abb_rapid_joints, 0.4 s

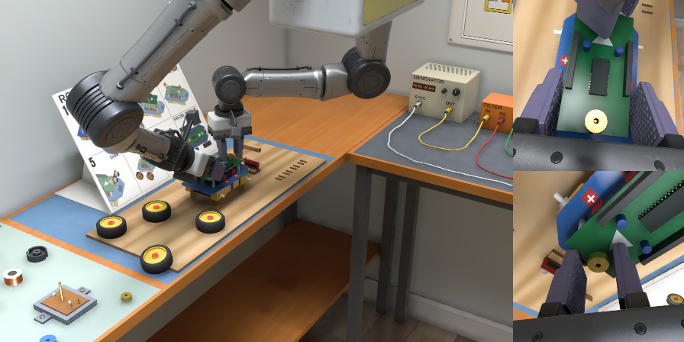R joints 6 12 -44 98 13 -93 79, 340 -70 946, 0 -1 -100, 57 82 0, 28. L joints 39 32 -98 87 -66 16 -83, 340 23 941, -1 -81 -58, -100 2 0, 63. Torso joints 639. Base. Camera -602 1199 1672, 51 -74 -44, -83 -56 -1
T_ROB_R: MoveAbsJ [5.9,12.2,-43.8,97.7,12.6,-93.4,79.1], vmax, fine, tool0;
T_ROB_R: g_MoveTo 28.4;
T_ROB_L: MoveAbsJ [38.6,32.4,-97.7,87.1,-65.7,15.7,-82.9], vmax, fine, tool0;
T_ROB_L: g_MoveTo 63.1;
Set_torso [638.7];
Set_base [0.0,0.0,0.0];

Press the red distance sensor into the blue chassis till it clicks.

T_ROB_R: MoveAbsJ [5.8,12.5,-42.5,101.2,13.8,-96.8,79.7], vmax, fine, tool0;
T_ROB_L: MoveAbsJ [38.1,32.4,-97.1,87.0,-65.4,15.9,-83.4], vmax, fine, tool0;
T_ROB_L: g_MoveTo 48.4;
